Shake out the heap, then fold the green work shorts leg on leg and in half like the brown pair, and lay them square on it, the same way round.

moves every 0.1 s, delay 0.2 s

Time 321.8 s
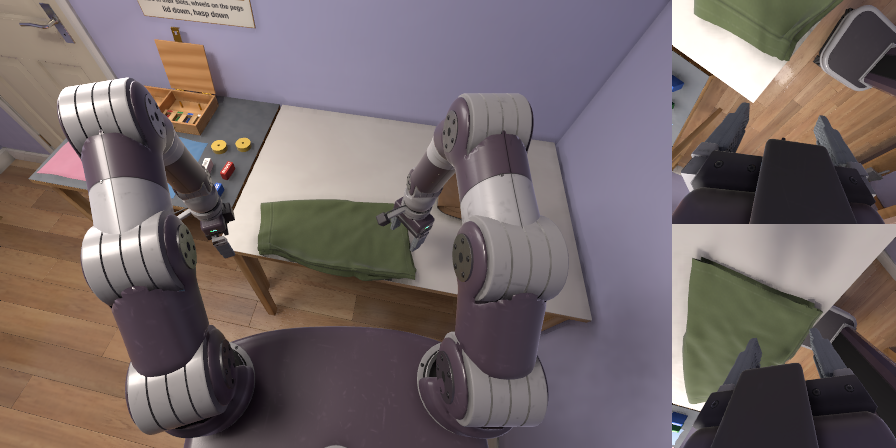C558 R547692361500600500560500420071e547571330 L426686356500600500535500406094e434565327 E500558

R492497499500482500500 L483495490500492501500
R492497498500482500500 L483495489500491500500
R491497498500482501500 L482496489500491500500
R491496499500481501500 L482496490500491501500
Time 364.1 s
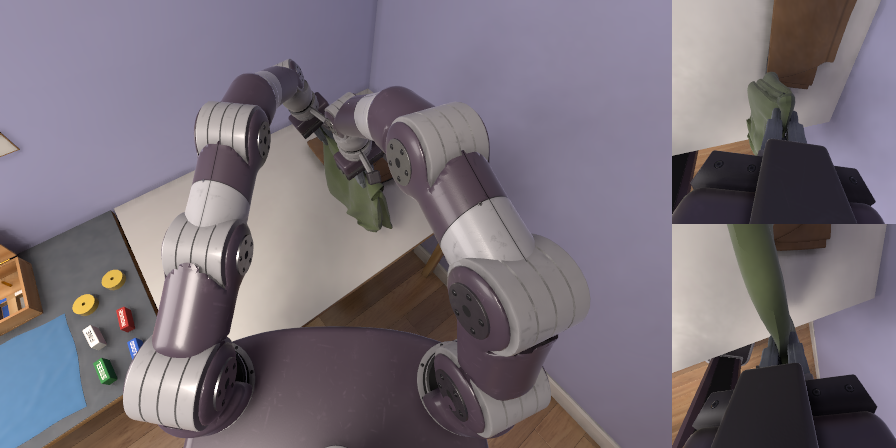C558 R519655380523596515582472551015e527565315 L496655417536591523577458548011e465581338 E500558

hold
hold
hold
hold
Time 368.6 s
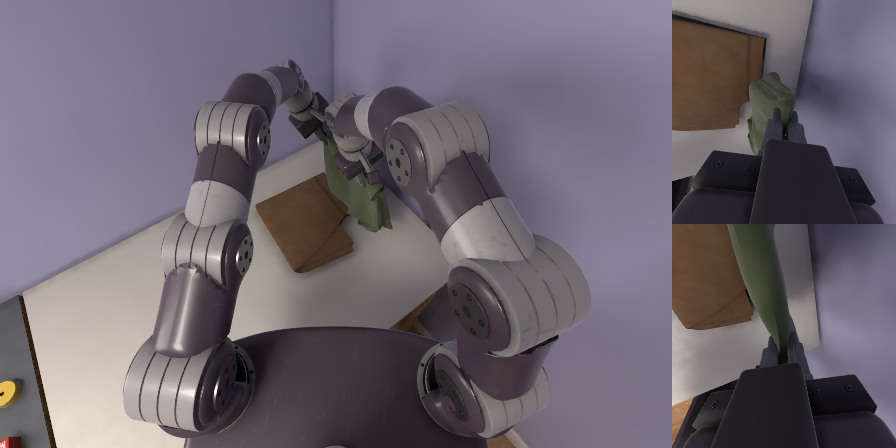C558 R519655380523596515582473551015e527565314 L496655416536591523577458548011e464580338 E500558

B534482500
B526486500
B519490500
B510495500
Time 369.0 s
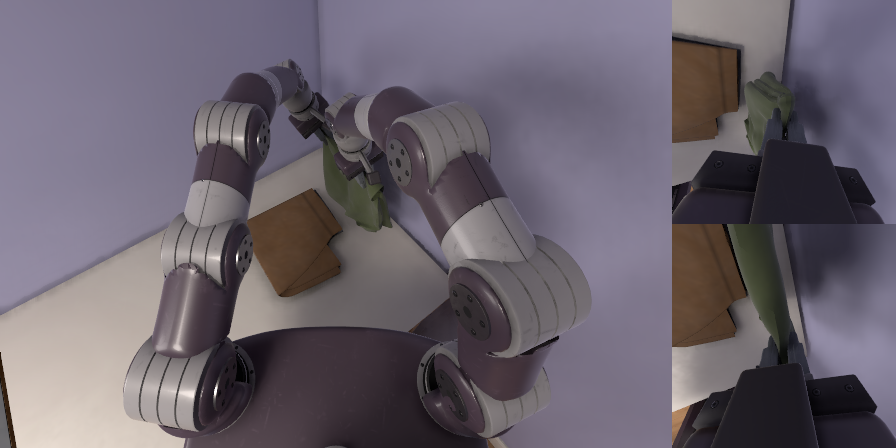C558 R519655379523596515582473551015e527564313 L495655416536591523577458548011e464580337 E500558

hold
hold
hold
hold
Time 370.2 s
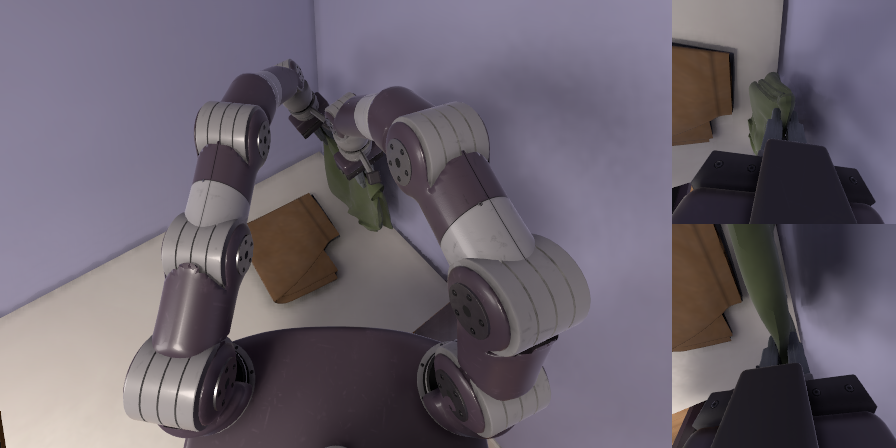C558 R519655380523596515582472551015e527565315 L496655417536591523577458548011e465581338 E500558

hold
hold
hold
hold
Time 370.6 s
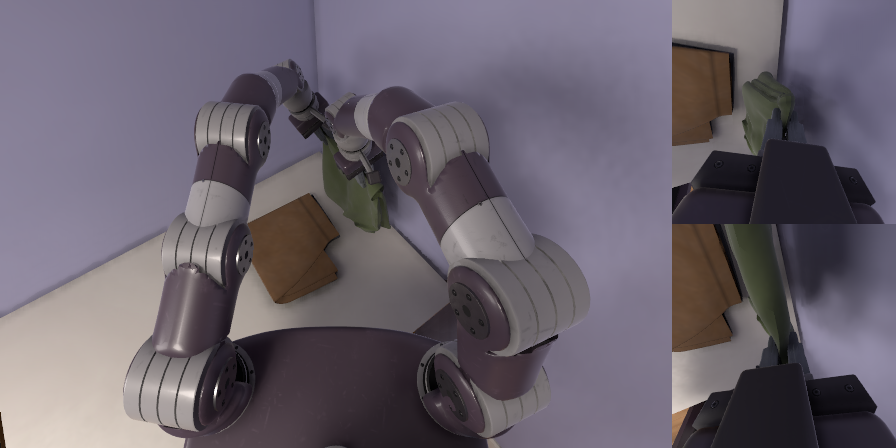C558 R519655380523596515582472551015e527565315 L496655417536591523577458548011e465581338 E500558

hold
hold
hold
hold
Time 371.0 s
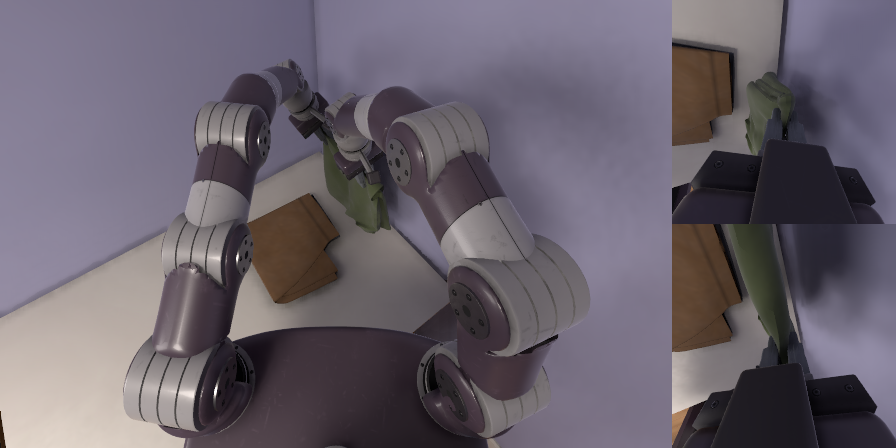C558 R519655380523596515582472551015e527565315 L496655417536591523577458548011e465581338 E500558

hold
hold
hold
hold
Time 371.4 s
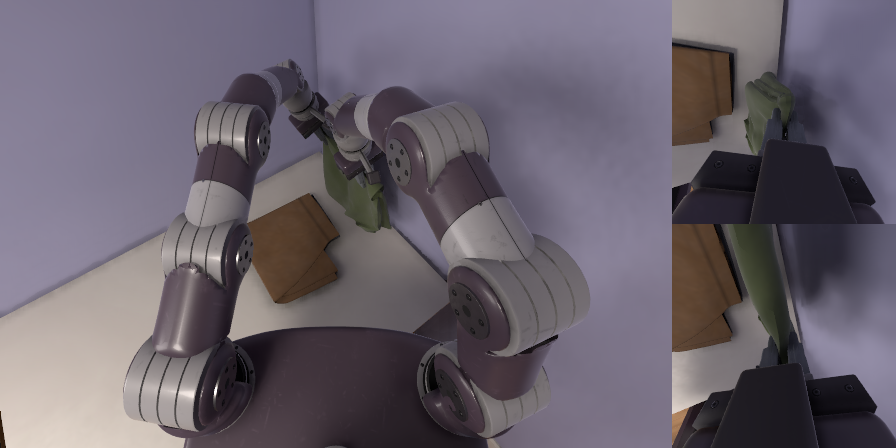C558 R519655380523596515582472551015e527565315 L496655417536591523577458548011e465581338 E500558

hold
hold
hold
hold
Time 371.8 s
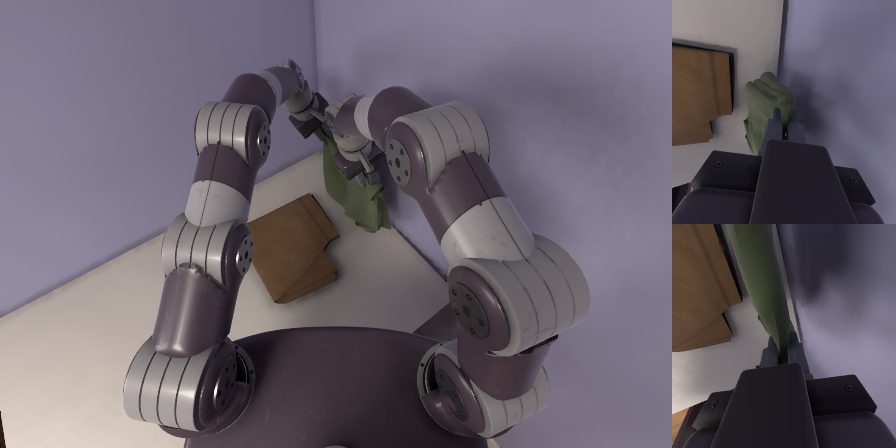C558 R519655380523596515582472551015e527565315 L496655417536591523577458548011e465581338 E500558

hold
hold
hold
hold
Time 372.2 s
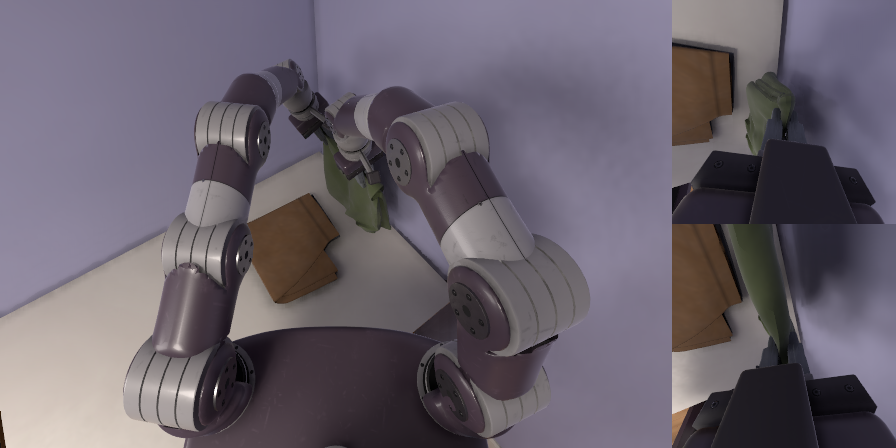C558 R519655380523596515582472551015e527565315 L496655417536591523577458548011e465581338 E500558

hold
hold
hold
hold
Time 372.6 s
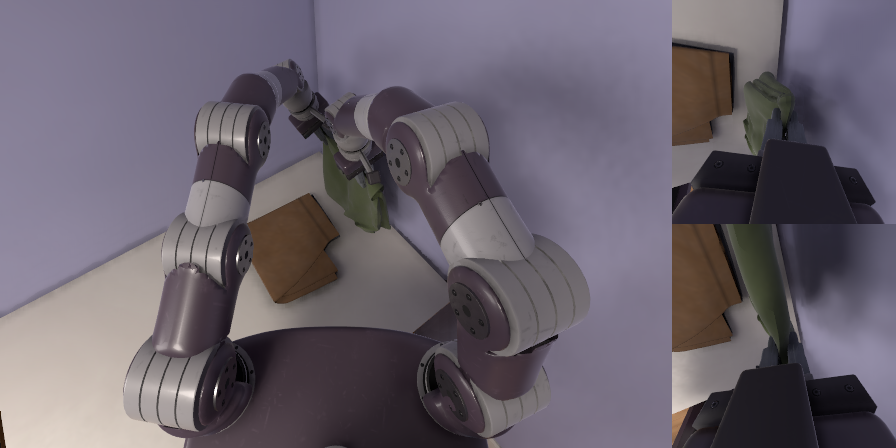C558 R519655380523596515582472551015e527565315 L496655417536591523577458548011e465581338 E500558

hold
hold
hold
hold
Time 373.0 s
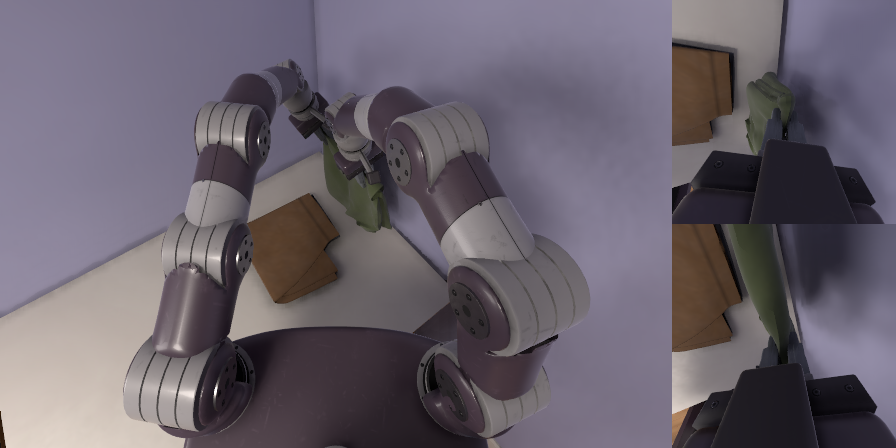C558 R519655380523596515582472551015e527565315 L496655417536591523577458548011e465581338 E500558

hold
hold
hold
R497501496 L497501496
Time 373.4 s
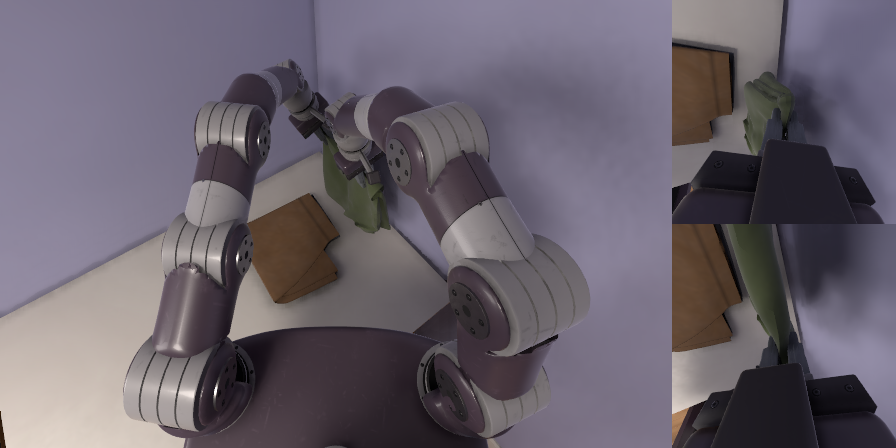C558 R519655380523596515582472551015e527565315 L496655417536591523577458548011e465581338 E500558

R493503493 L492503493
R488504490e493498501 L488504490e497496499
R485505488 L485506487e493492498
R484507487 L483507486499500501500
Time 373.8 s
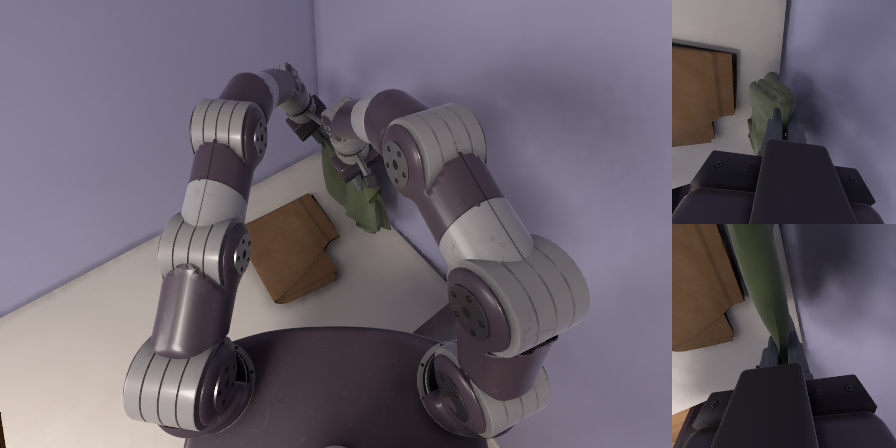C558 R516656378524596515582472551015e526564314 L493656415536591523577458548011e463578337 E500558

R483508487 L483508487
R485510487 L484510487
R485511488 L485510488500500501500
R486512489 L486511489
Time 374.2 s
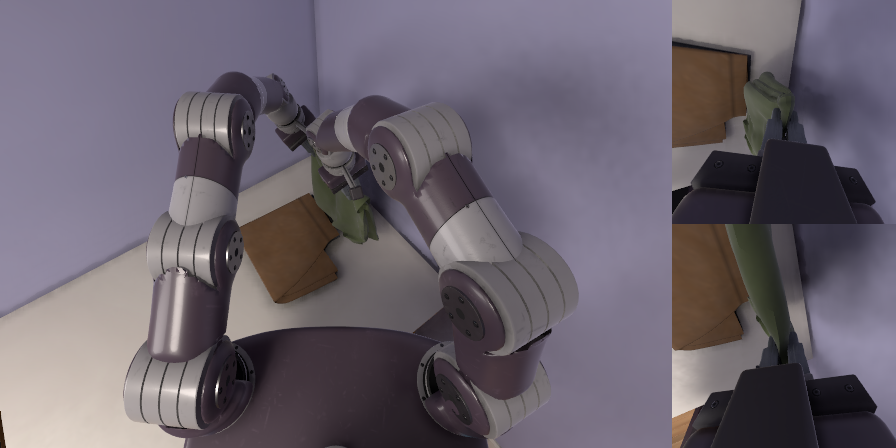C558 R509661373524596515581472551015e522565314 L486661410535591522577459548011e460575336 E500558

R486512490 L486513489499500501500
R486512490 L486513490499500501500
R486513490 L486513490499500502500
R487514490 L486514490
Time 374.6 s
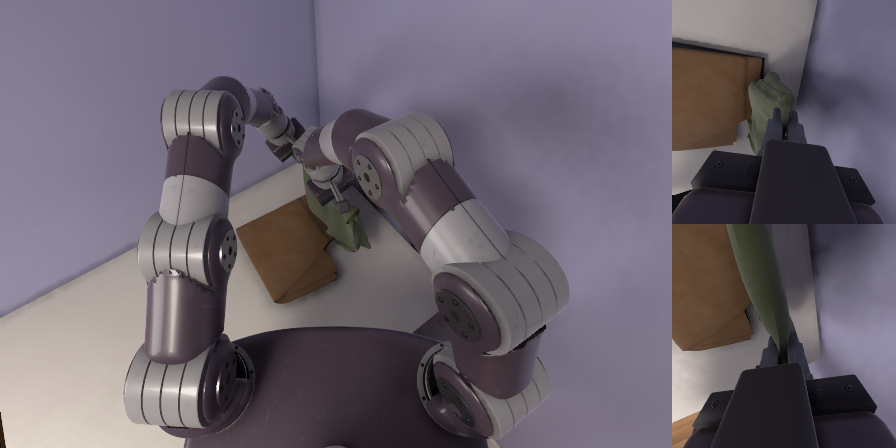C558 R503667369524596515582472551015e517568313 L479667406534592521578460548011e457574336 E500558

R487514490 L487514490
R487513490 L487514490499500501500
R487513490 L487513490499500502500
R487514490 L487513490
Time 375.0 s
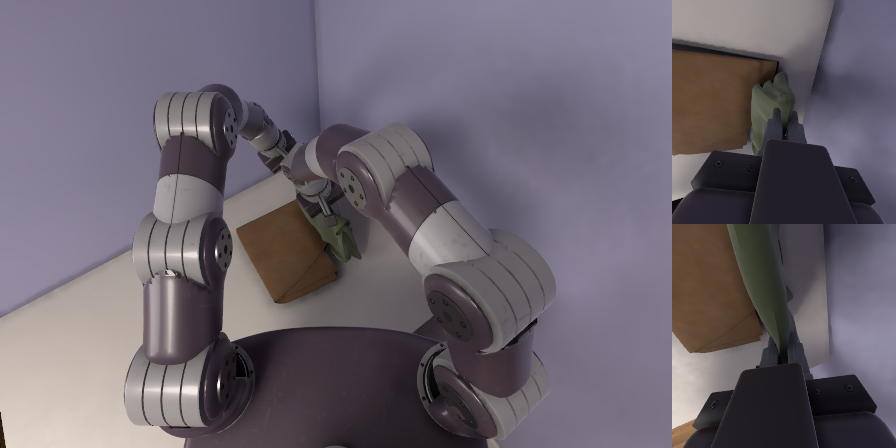C558 R497673365524596515582472551015e513572313 L473674402533592520578462549011e454575336 E500558

R487514491 L487514490500500502500
R487514491 L487514490499500502500
R487514490 L486514490
R487513490 L487514490499500501500
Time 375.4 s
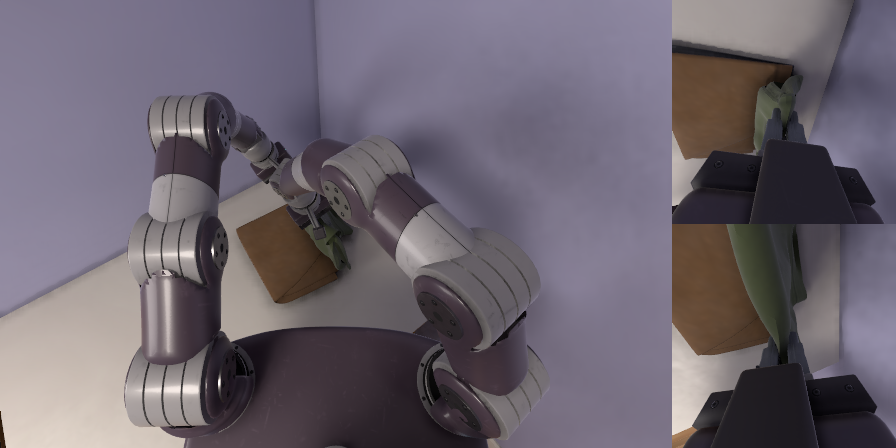C558 R491680362524596515582472551015e509576313 L467680398530593519579464549011e451577337 E500558

R487513490 L487513490
R487514490 L487513491500500502500
R487514491 L487514490500500502500
R487513491 L487514490
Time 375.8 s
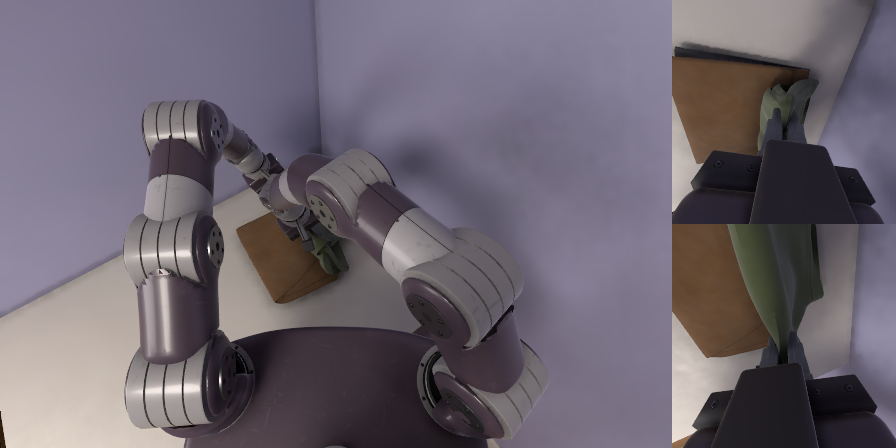C558 R485687358524596515581472551015e504581312 L461686394529594518580466549011e448580338 E500558

R487513490 L487514490499500501500
R487514490 L487514490499500502500
R487514491 L487513490
R487514490 L487513490499500502500
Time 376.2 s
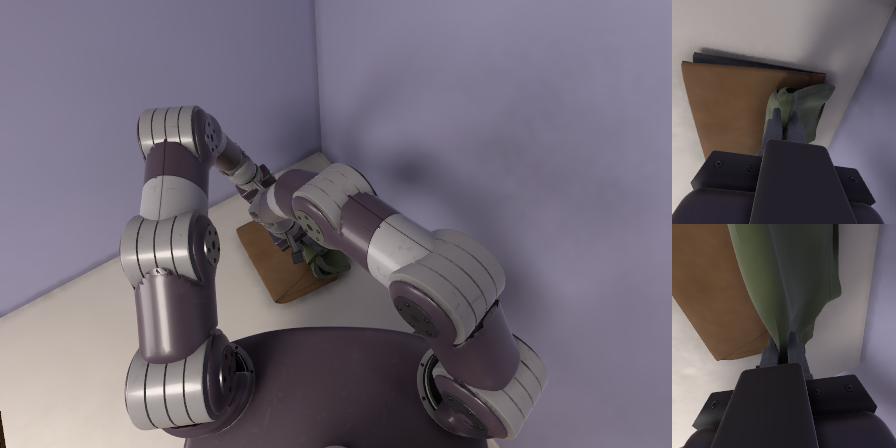C558 R479693354524596515581472551015e499587311 L455693391528595517580468550011e444583338 E500558

R487513490 L487513490
R487513491 L487514490
R486513491 L487513490500500501500
R486513490 L486512490500500502500
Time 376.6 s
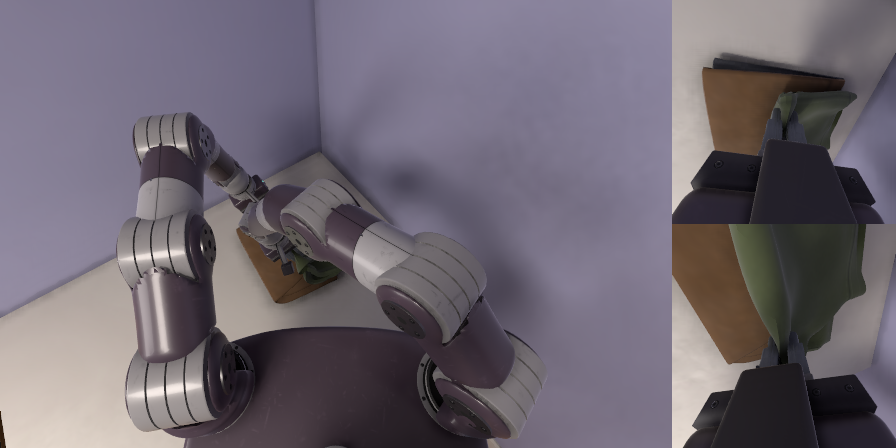C558 R473699350524596515582472551015e495593310 L449700387526595516581469550011e441587339 E500558

R486512489 L486512489
R486511490 L486511489
R486511490 L485511490
R488509491 L488508491
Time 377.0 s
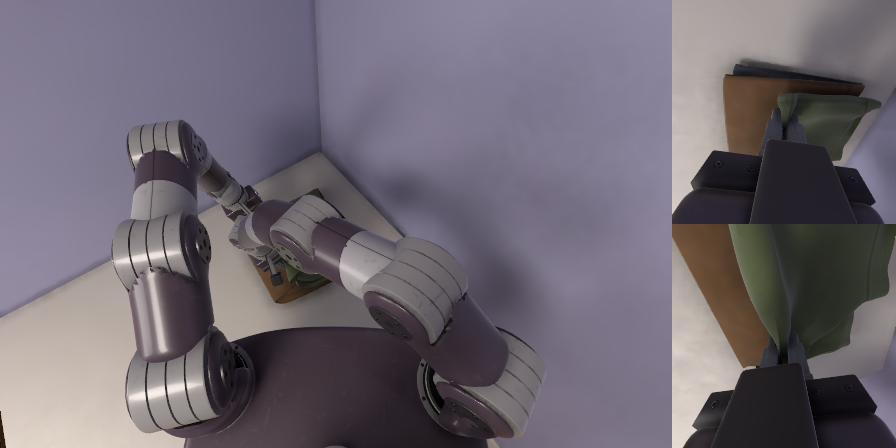C558 R467705347524596515581472551015e492598308 L444705383525595516581470550010e438589339 E500558

R491506493 L492505493
R497502496 L497502496
hold
hold
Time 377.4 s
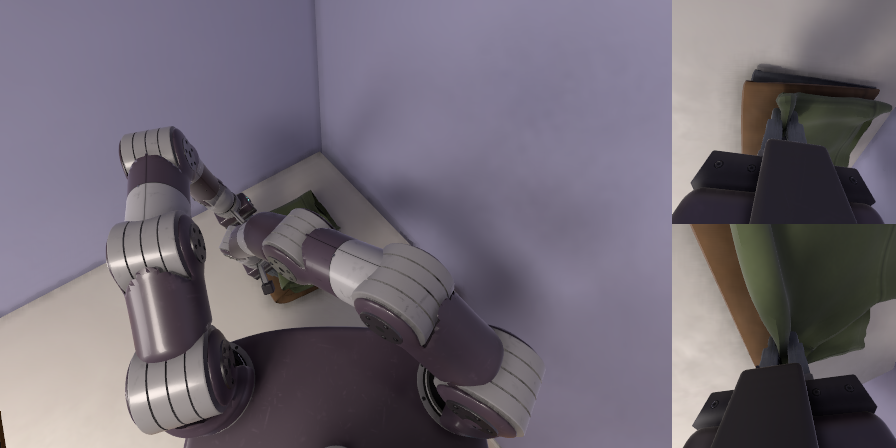C558 R462709344524596515582472551015e489603306 L439709380525595516581470550011e434592338 E500558

hold
R500499499 L500499498
R499500498 L499499498499500500500
R498500498500500501500 L498500498
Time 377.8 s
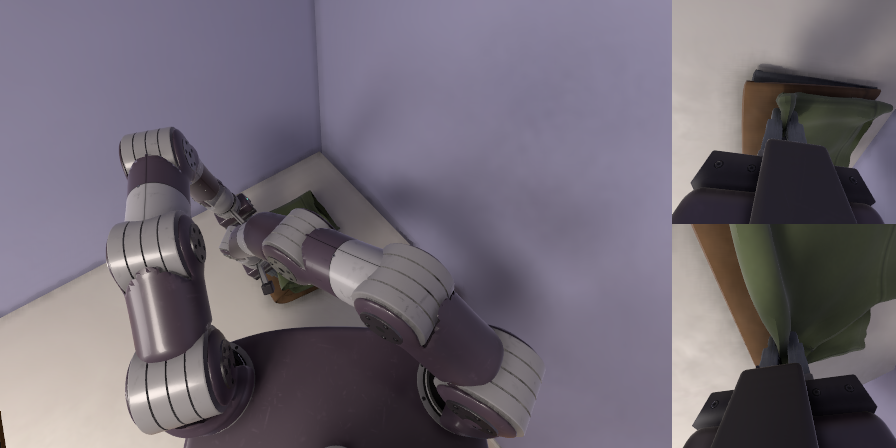C558 R462708344524596515582472551015e488603306 L439709380525596516581470550011e433592338 E500558

R497500497 L498500497499500501500
R497501497 L497500496
R496501496 L496501496500500502500
R496501496499500501500 L496502496
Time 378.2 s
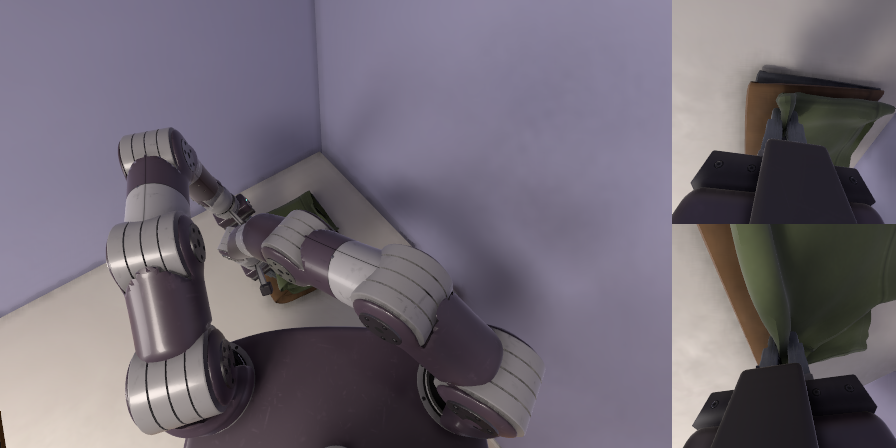C558 R461709343523596515582473551015e488604306 L437709380524596515581472551011e433593338 E500558

R496502496 L497502496499500501500
R497503497 L497502496498500501500
R497503497500500501500 L497502497
R498503498 L498503498500499501500
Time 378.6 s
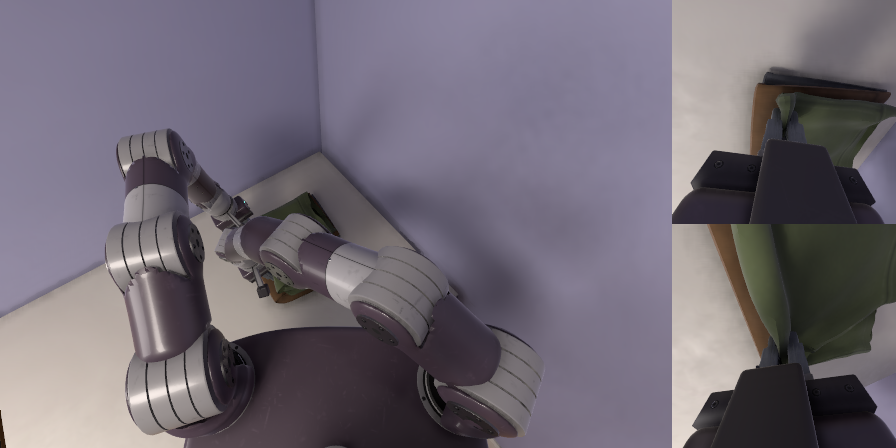C558 R459710342523596514582474551015e487605306 L436710379523596514582473551011e432593338 E500558

R499503498 L499504498
R501499499 L501498499500500500500
R501497499 L501497499
hold
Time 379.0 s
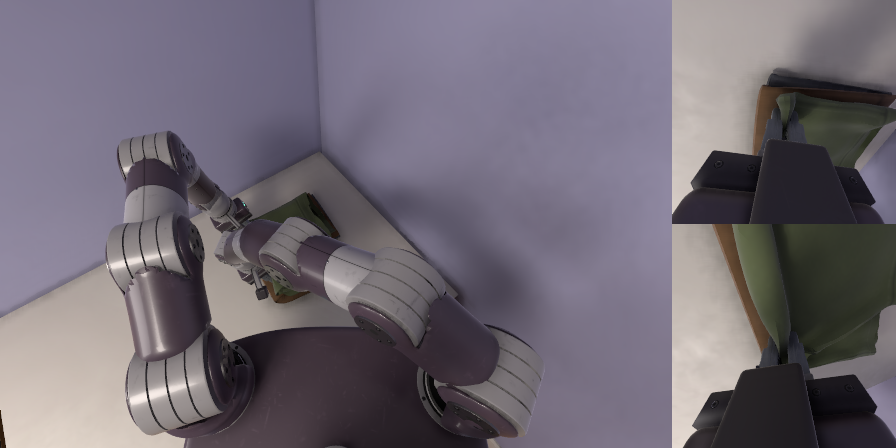C558 R458711341522597514582474551015e487607305 L435711378523596514581474552011e431594338 E500558

L500499499500500501500
hold
hold
R499497498500500501510 L499498497500501501510
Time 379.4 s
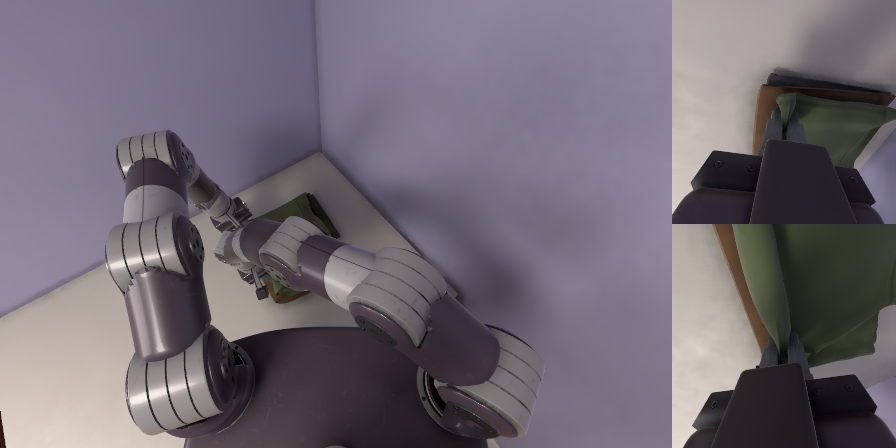C558 R458711341522597514582474551015e487606305 L435711378522597513582474552011e432594338 E500558

R497497497500500500516 L497497496501501501517
R497497497 L496496496
R497497497500500500507 L497497497500500500509
R497498497 L497498497
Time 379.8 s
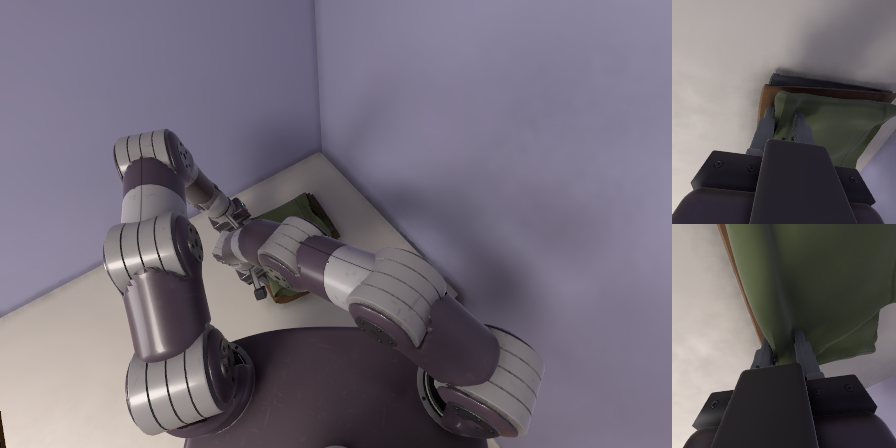C558 R457710341522597514582474551031e486606305 L434710377522597514582474551028e431593338 E500558

R498498497500500500508 L497498496500500500508
R498498496 L497497496
R497498496500500500508 L497497497500500501509
R497498497 L497497497
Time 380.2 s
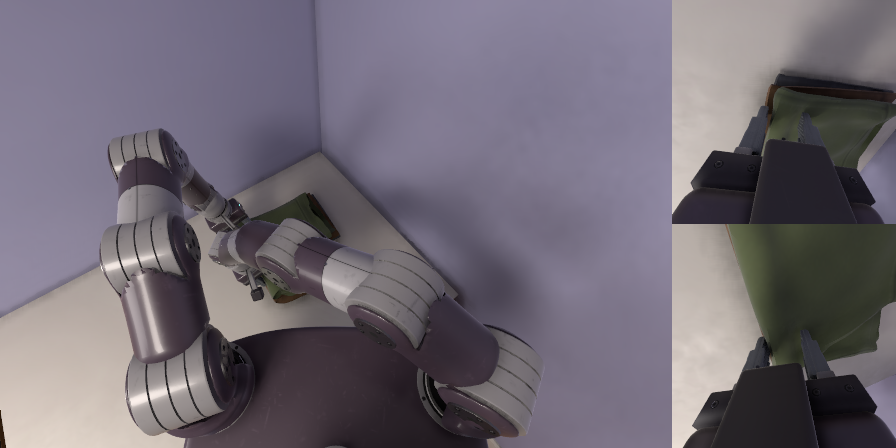C558 R455710340522597514582474551046e486606304 L432710376522597514582474551045e430592337 E500558

R498498497500500501508 L497498496500500500509
R497498497 L497498496
R497498497 L497498496
hold
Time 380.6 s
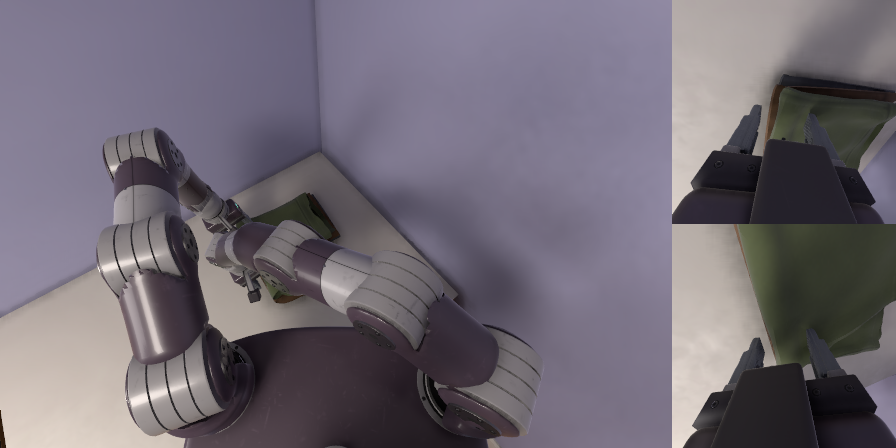C558 R454709339521597514582475551062e485606303 L430709375522597514582474551063e429591337 E500558

hold
hold
hold
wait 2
R501499498
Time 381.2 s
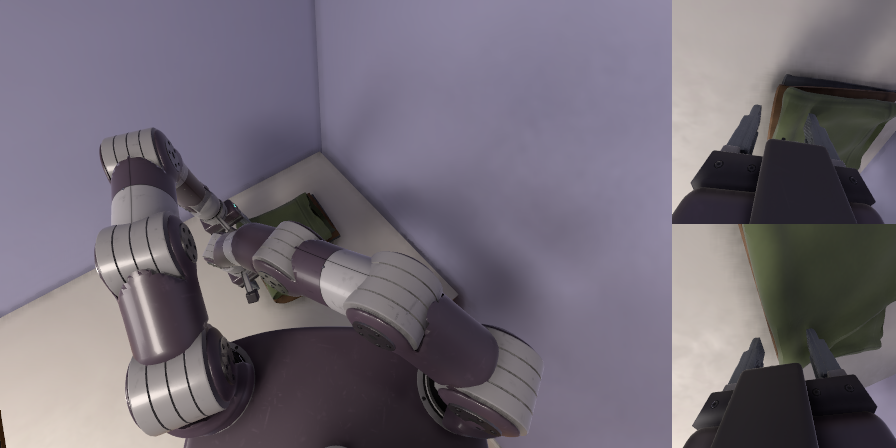C558 R453709338521597513582475551062e485606303 L430709375522597514582474551063e428591336 E500558

hold
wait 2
R502491499500500501532 L500491498500499501532
R502482499499500502500 L499482497499499501500
R503473498498500503500 L498473496499500502500
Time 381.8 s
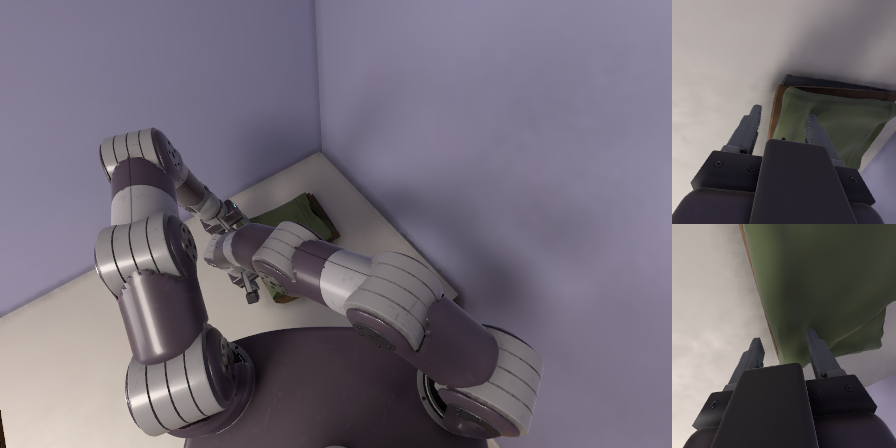C558 R454709338521597513582475551062e485605303 L430709375522597514582475551063e428590336 E500558

R506469498497500504500 L496469493498500502500
R511469497497501504500 L495469490498500503500
R517474497498502503500 L494474487498501503500
R524479496499504502500 L493479484498502502500
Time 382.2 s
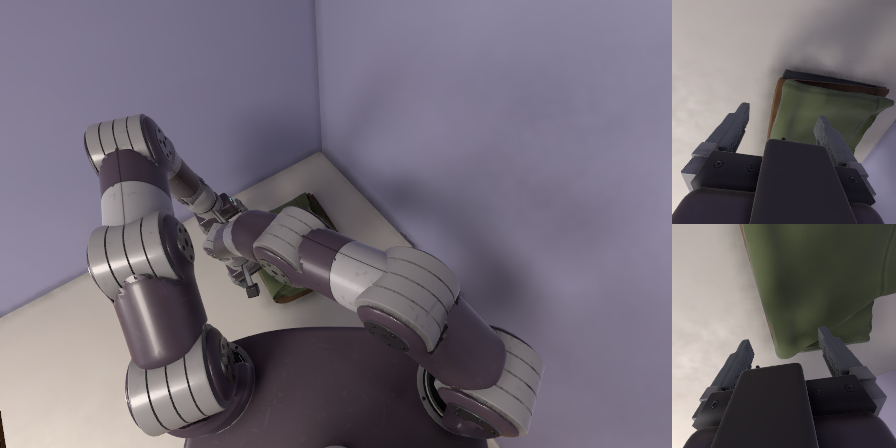C558 R455698338516598511583481552094e490592303 L428697373519598512583478552094e429579332 E500558

R530484496499505502500 L491484481498502502500
R534488496498505502500 L491488478498503503500
R537490496498505501500 L491490477499503503500
R538491495499505501500 L490491477499503503500
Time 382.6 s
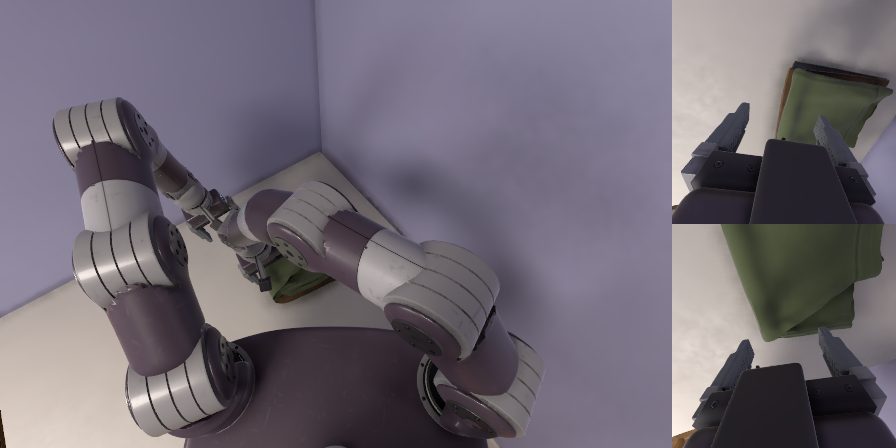C558 R465689337512599508587485547094e498580303 L424689366515598510585482550094e428571328 E500558

R539491494499505501500 L490491476498503502500
R539491495499506502500 L490491476498503502500
R539492495499506502500 L489491476498503503500
R539492495499505501500 L490492476498502503500
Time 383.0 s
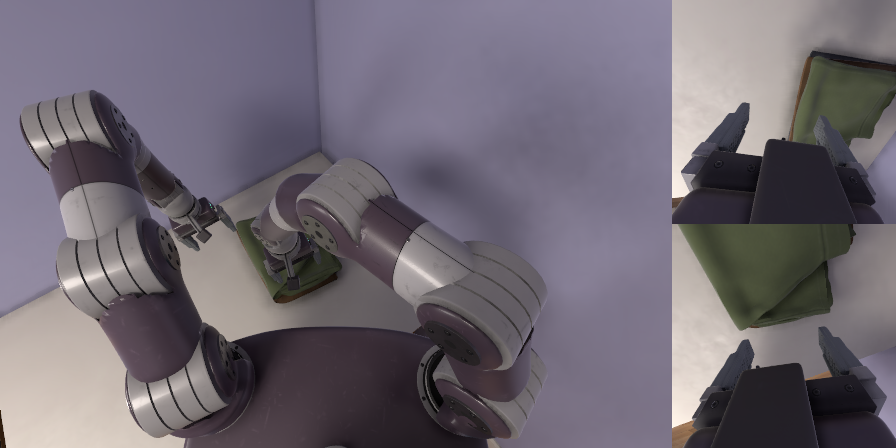C558 R481686335510599506591489541094e508571303 L419685356512599507587486546094e426565322 E500558

R538491496499505501500 L490492476498503503500
R538491496499505501500 L490491476498503503500
R539492495499505501500 L490491476499503503500
R539492495499505502500 L490492476499503503500
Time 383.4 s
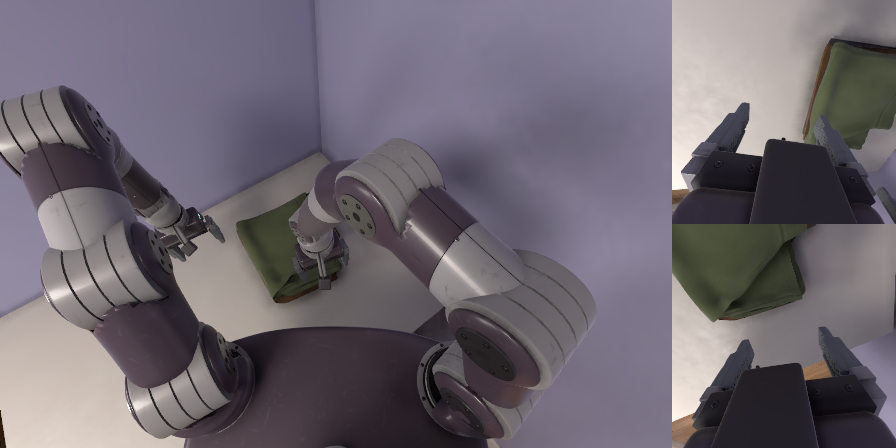C558 R495682334507600504593492535094e516566303 L415683348509599505590490543094e424562319 E500558

R539491496499506502500 L490492476498503503500
R538491495499506501500 L490491476498502503500
R538492495499505501500 L489491476498502503500
R539492496499505501500 L489492476498503503500
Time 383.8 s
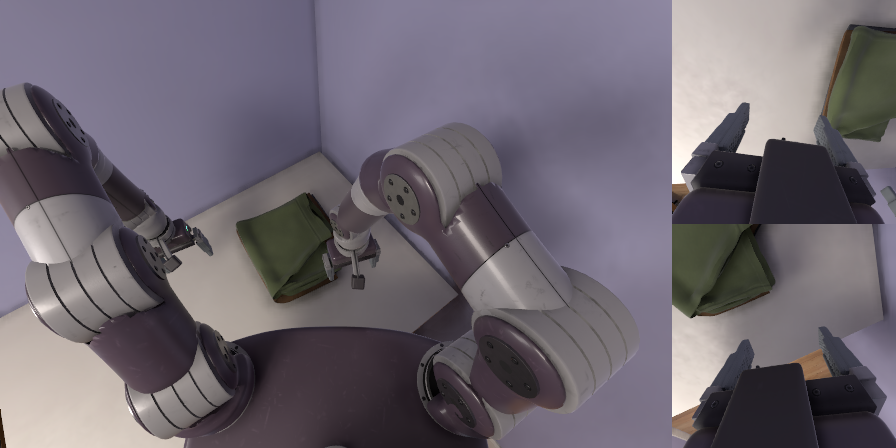C558 R513678332503600502596496526094e529559301 L409679337505600503592495539094e422556311 E500558

R537492496499505501500 L490492477498503502500
R531493496499504501500 L492493481499502502500
R522495497499503500500 L494495486499501502500
R512497498 L497497492
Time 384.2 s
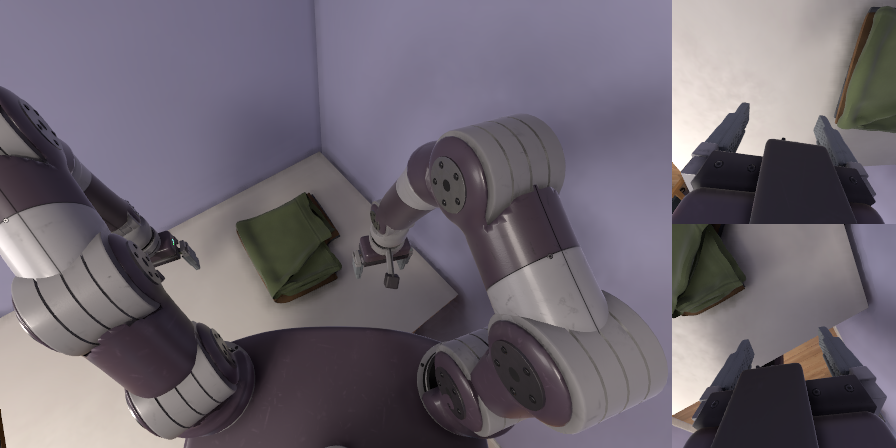C558 R529675331500600501598500519094e539555300 L404675327502600501594498535094e420553305 E500558

hold
hold
hold
hold
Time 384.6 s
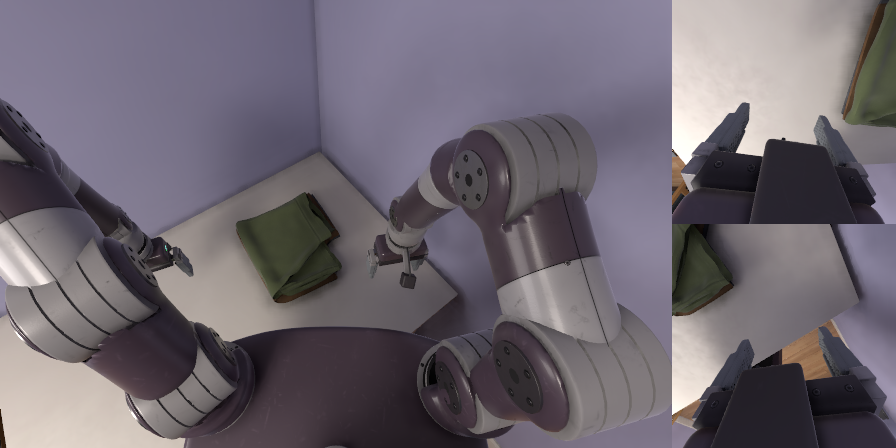C558 R533674330500600500598500517094e540554299 L403674325500600500594500535094e420552304 E500558

hold
hold
hold
hold
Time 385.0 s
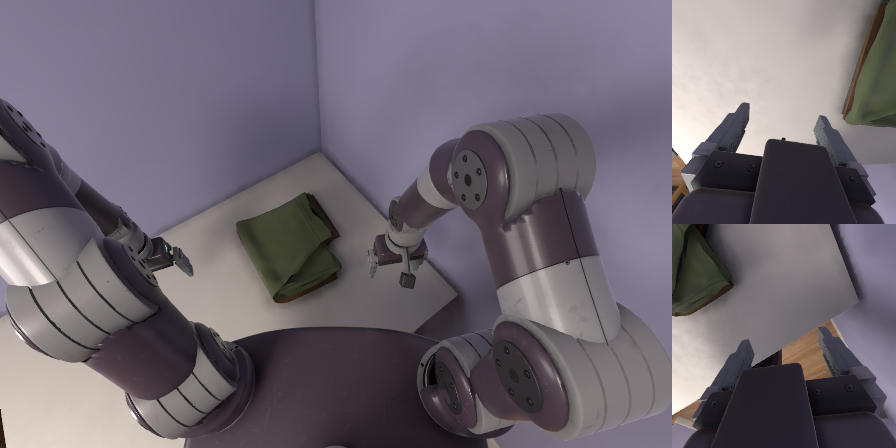C558 R533674330501600500598499517094e540554299 L403674325500600500594500535094e420552304 E500558

hold
hold
hold
hold
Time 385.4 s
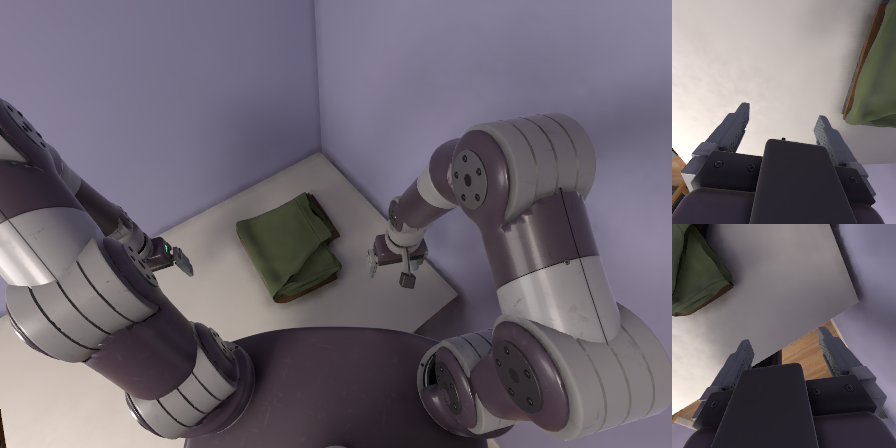C558 R533674330501600500598499517094e540554299 L403675325500600500594500535094e420552304 E500558

hold
hold
hold
hold
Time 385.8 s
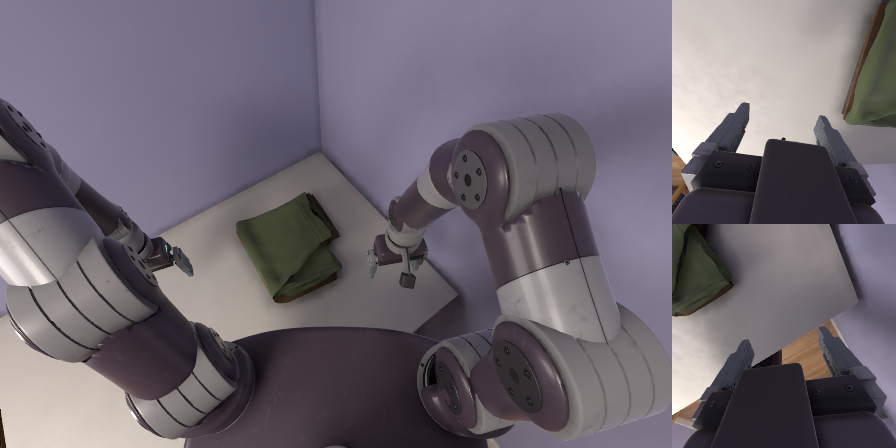C558 R533674330501600500598499517094e540554299 L403675325500600500594500535094e420552304 E500558

done
